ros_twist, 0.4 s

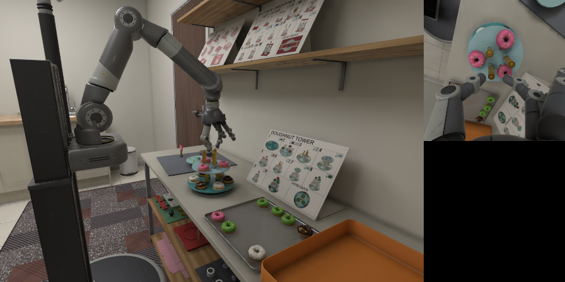R 536 -117 980, 4 2 -100, 93 37 5, 36, tips 0 -30 176, 30 125 157, 0 29 178, -30 122 160. Base. Camera 52 -991 1246, 46 85 -24, 88 -48 0

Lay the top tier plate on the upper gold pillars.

twist: {linear: {x: 0.047, y: 0.209, z: 0.018}, angular: {x: -0.01, y: 0.02, z: 0.00}}
gripper: {position: 0.035}
thumb: {thumb_x: 0.000, thumb_y: 0.000, thumb_z: 0.000}
index: {index_x: 0.000, index_y: 0.000, index_z: 0.000}
middle: {middle_x: 0.000, middle_y: 0.000, middle_z: 0.000}
ring: {ring_x: 0.000, ring_y: 0.000, ring_z: 0.000}
cmd_vel: {linear: {x: 0.000, y: 0.000}, angular: {z: 0.000}}
